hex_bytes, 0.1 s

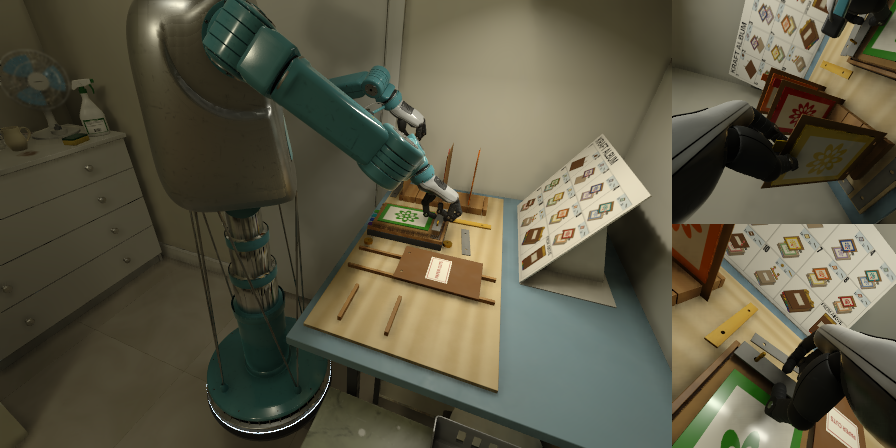R 287 483 804, 1 100 1, 91 -1 -42, 9, tips 18 30 107, 18 63 108, 6 45 63. L 241 338 1064, 19 91 38, -91 2 41, 0, tips 15 -41 124, 20 -53 125, 1 -54 125. Base. Camera 540, 0 52 85, 100 1 0

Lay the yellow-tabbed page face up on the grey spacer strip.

803803816800800800FFF800800800800800800800800800800800800800800800FFF7EE80B806800800800800800800800800800
